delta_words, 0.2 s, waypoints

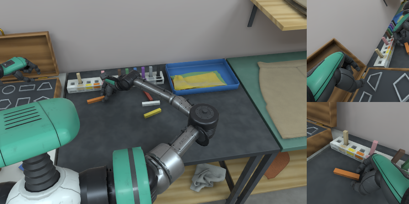R -222 778 789, -48 86 -16, -33 -1 94, 14, tips 16 27 124, 15 68 125, 6 44 73, -10 40 65, -21 39 59. L -498 666 801, 29 88 37, -55 47 -69, 12, tips 15 -28 125, 16 -67 126, 6 -43 74, -10 -40 66, -22 -39 59. Base. Camera 1593, 1 72 70, 100 -1 0

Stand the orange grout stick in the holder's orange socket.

R right 1 down 2 away 1 ccw 2 open 3t499497501i500500500m500500502r500500500l501500500 L right 0 close 1t500500500i500500500m500500499r500500500l500500500 B500500500
